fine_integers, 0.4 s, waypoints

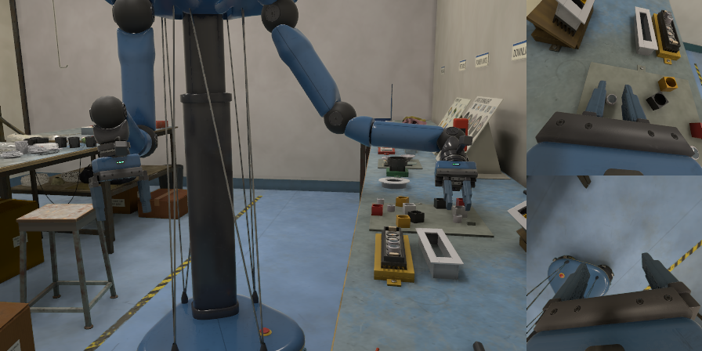R 463 -254 68, 21 9 -97, 42 -91 1, 94. L 554 528 47, 71 -38 -59, -46 -89 1, 31. Base. Camera 1495 -169 330, -96 22 -19, 23 97 -2
46331,-25402,6811,-30038,-6669,-3571,9400,55447,52781,4720,25447,-6227,12898,3077,0,0,0

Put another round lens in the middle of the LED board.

46333,-25413,6805,-30038,-6669,-3574,9400,55452,52831,2710,25460,-6259,12995,3077,12,-15,-1
